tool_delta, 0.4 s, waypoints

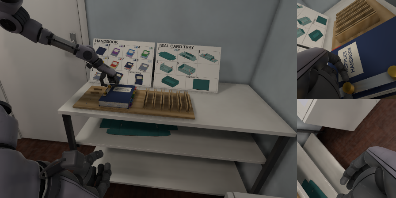R -88 307 265, 15 23 96, 33 91 -27, 16, tips 15 31 124, 22 62 125, 5 62 125, -12 63 122, -31 63 109. L -203 435 919, -1 100 -1, -99 -1 -17, 12, tips 16 -27 108, 23 -66 110, 5 -44 74, -11 -40 66, -27 -38 59. Base. Camera 491, 2 48 88, 100 -5 0

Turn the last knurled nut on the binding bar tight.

R500500500500500500501t500500500i500501500m500500501r500500500l500500500 L501501500502500423501t500500500i500500500m500500499r500500500 B500500500
